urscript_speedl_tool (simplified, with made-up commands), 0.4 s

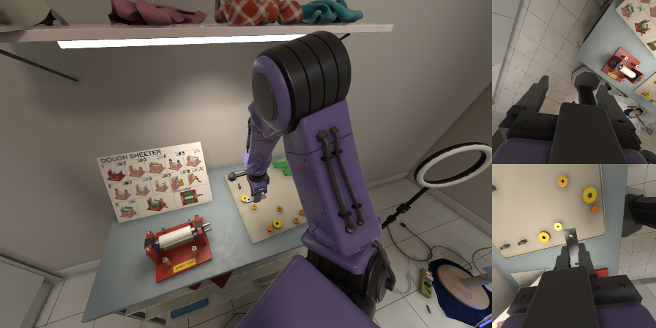R 40 545 407, 2 100 1, 30 1 -95, 20. L -559 243 83, 0 100 0, 74 0 67, 94. Base. Head -42 42. Camera 717, 0 67 74, 100 0 0

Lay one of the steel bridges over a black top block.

right: speedl(in_tool([-0.268, -0.004, -0.021, 0.02, 0.01, -1.07]), a=5)
right: rq_move(255)
left: speedl(in_tool([0.000, 0.000, 0.000, 0.00, 0.00, 0.00]), a=5)
left: rq_move(0)
set_base([0.000, 0.000, 0.000])
set_head([0.00, 0.00])
